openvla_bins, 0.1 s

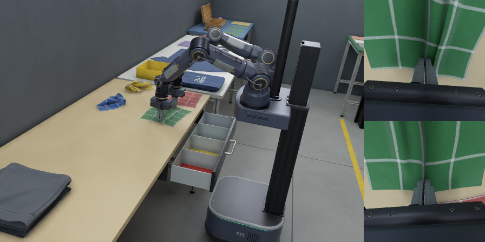R -46 -92 2139, -8 90 42, -93 -22 29, 2. L -122 -12 1953, -9 90 42, 93 22 -29, 2. Base. Camera 1633, 8 -90 -42

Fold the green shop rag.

127 124 126 128 128 128 1 127 124 126 128 128 128 0 128 128 128
